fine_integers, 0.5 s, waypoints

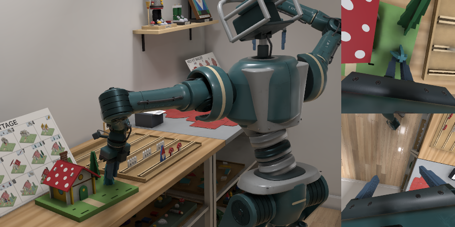R 361 -328 1257, 1 0 -100, 58 82 0, 110. L 335 445 862, 25 9 -96, 36 -93 1, 14. Base. Camera -1140 1046 1510, 83 -49 -26, -51 -86 -3
36133,-32802,125735,9470,29888,-50,11000,33478,44476,86249,-30208,-5664,-4069,1356,0,0,0

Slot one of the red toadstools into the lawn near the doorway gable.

36128,-32801,125737,9470,29888,-51,11000,32946,42558,91554,-30303,-5283,-4100,2456,10,-5,1
